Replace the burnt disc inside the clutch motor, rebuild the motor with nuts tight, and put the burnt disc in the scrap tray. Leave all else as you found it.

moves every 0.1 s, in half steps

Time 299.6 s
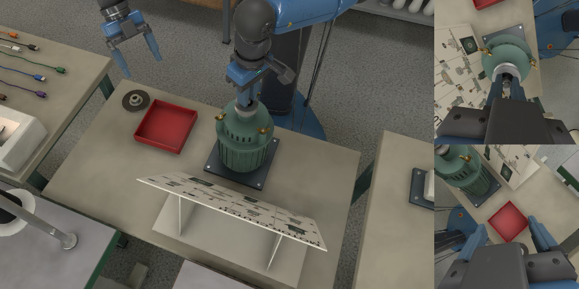C560 R447653397530586460420500440081e495620464 L513655372500600500581500559018e575611421

L503500497498604499500
L503500497498606499500
L503500497498604499500
L503500497498604499500
L503500497498602499500
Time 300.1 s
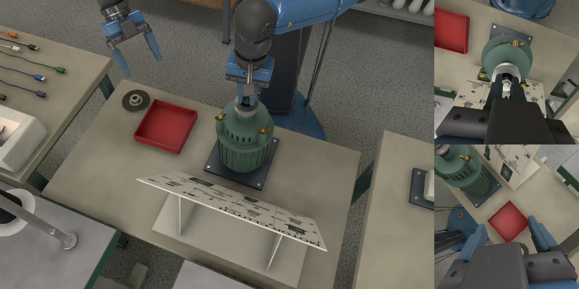C560 R448653397530586460420500440081e495620464 L513655372500600500593500463018e575611421

L501500498498568499500
L501500498498526499500
hold
L501500498500500500500
hold
L501500498500500500511
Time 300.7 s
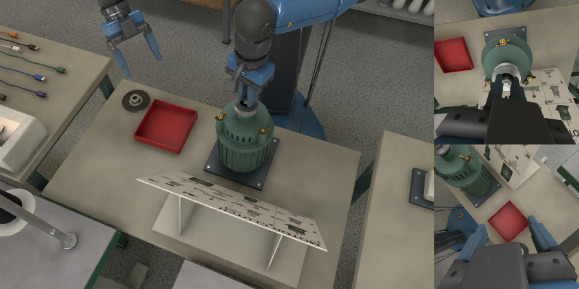C560 R448653397530586460420500440081e495620464 L513655372500600500577500437018e575611421

hold
hold
hold
hold
hold
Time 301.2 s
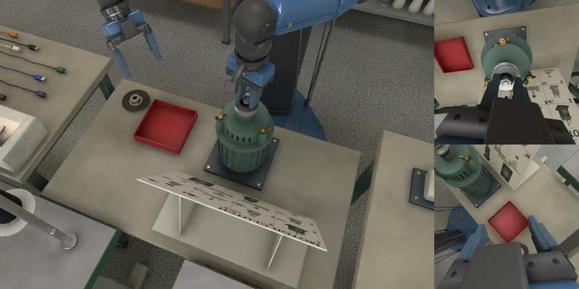C560 R448653397530587460420500440081e495620464 L513655371500600500577500437029e575611420

L500498500498496499500
L502498501498464499500
L501500502500422500500
L500500500502400501500
L500500500500396500500
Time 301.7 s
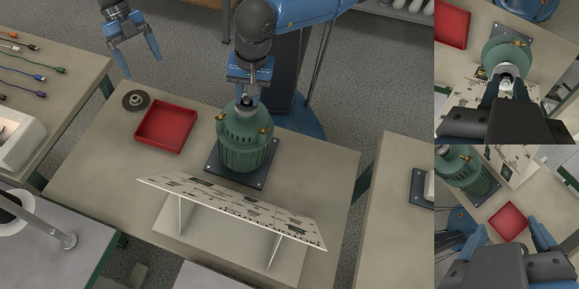C560 R448653397530587460420500440081e495620464 L513655371500600500598500481029e575611420

L500500500500394500500
L500500500500396500500
L500498500500396500500
L500498500500396500500
L500500500500394500500
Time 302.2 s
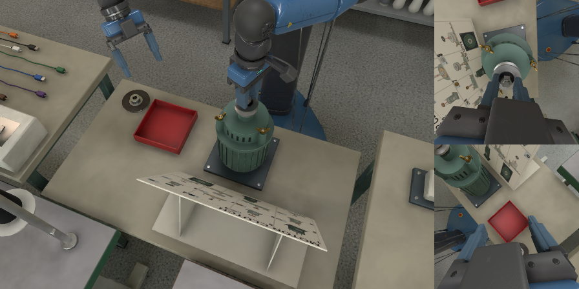C560 R448653397530587460420500440081e495620464 L513655371500600500568500573029e575611420

L500500500500394500500
L500500500500396500500
L500500500500396500500
L502498501500396500500
L501498502500396500500
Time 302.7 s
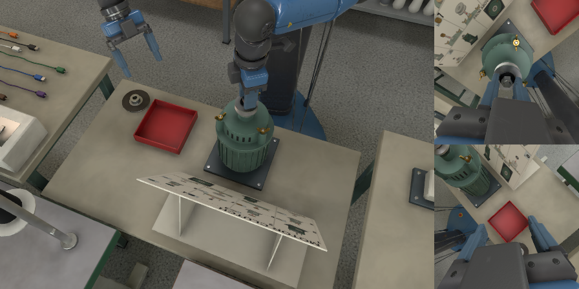C560 R448653397530587460420500440081e495620464 L513655371500600500475500597029e575611420

L499500502500394500500
L500500500500394500500
L501500498499396502500
L500500500499396502500
L500500500500396500500
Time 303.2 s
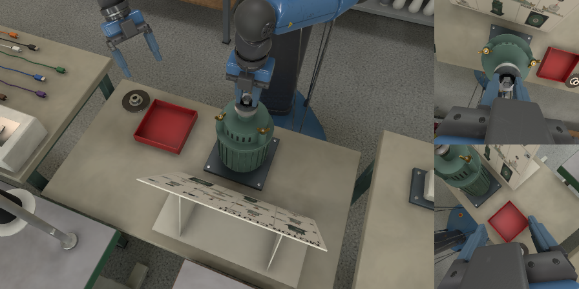C560 R448653397530587460420500440081e495620464 L513655371500600500402500521029e575611421

L500498500500396500500
L500498500500396500500
L500500500502394501500
L500500500500394500500
L502500501500396500500
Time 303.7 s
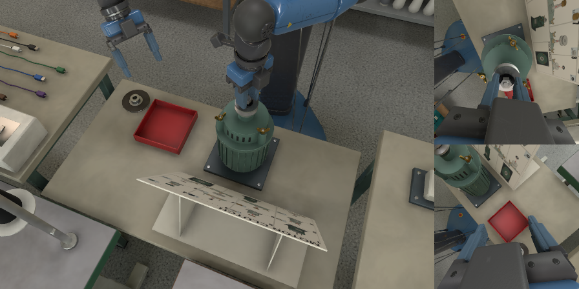C560 R448653397530587460420500440081e495620464 L513655371500600500431500428029e574611420

L501500502499396502500
L500500500499398502500
L500498500500432500500
L500498500500474500500
hold
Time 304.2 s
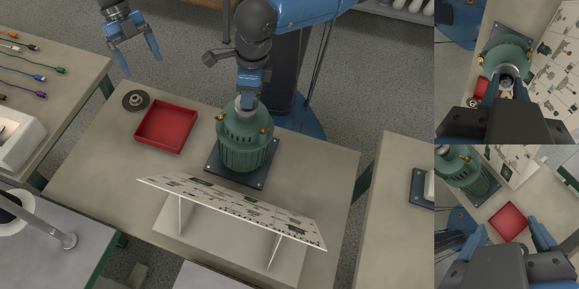C560 R448653397530587460420500440081e495620464 L513655371500600500484500401029e575611421

L500500500500500500471
hold
hold
hold
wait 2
L500500500500504500500
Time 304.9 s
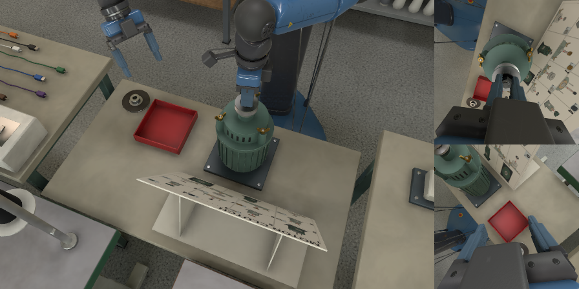C560 R448653397530587460420500440081e495620464 L513655371500600500484500401018e575611421

L500500500500536500500
L500500500500578500500
L500500500500600500500
L500500500500604500500
L500500500500604500500
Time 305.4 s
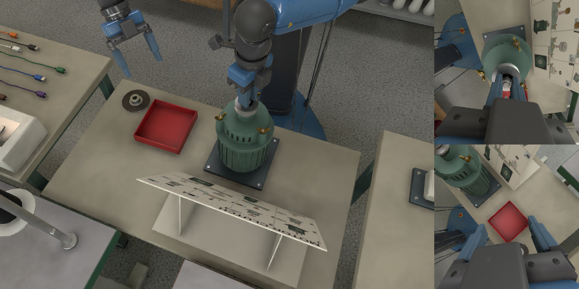C560 R448653397530587460420500440081e495620464 L513655371500600500431500427018e575611420

L500500500500604500500
L502500501500606500500
L502500501500606500500
L502500501500604500500
L502500501498604499500
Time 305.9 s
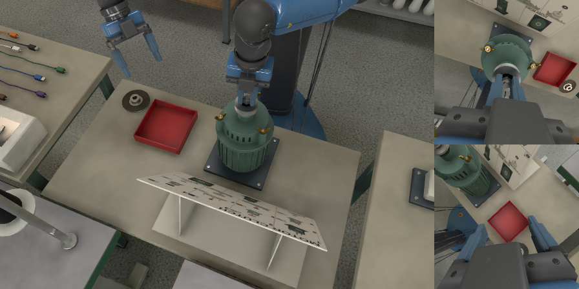C560 R447653397530586460420500440081e495620464 L513655371500600500404500529018e575611420

L502500501498606499500
L504500501500604500500
L504500501500604500500
L504500501500604500500
L504500501500604500500
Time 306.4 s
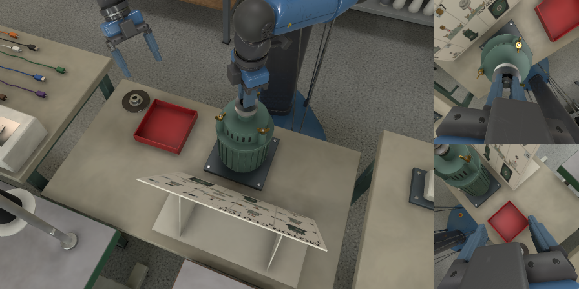C560 R447653397530586460420500440081e495620464 L513655371500600500473500596018e575611421

L504500499498606499500
L504500499498606499500
L504500499498604499500
L504500499498604499500
L505500497498604499500
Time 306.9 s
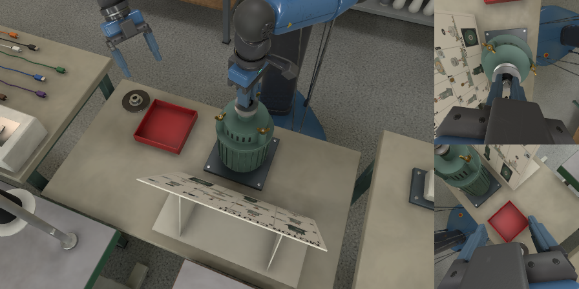C560 R447653397530586460420500440081e495620464 L513655372500600500567500574018e575611421

L505500497498604499500
L503500497498604499500
L503500497498604499500
L503500497498604499500
L503500497498606499500
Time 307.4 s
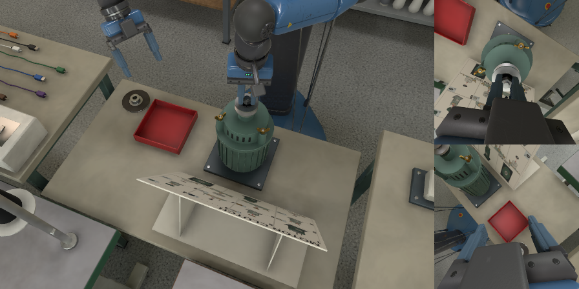C560 R448653398530586460420500440081e495620464 L513655372500600501599500483018e575611421

L501500496498602499500
L501500496498568499500
L501498496498526499500
hold
hold
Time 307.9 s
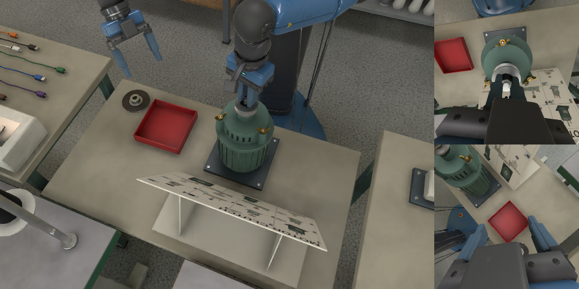C560 R448653397530586460420500440081e495620464 L513655372500600500577500437018e575611421

L501498498499498502511
hold
L501498498498500499500
hold
hold
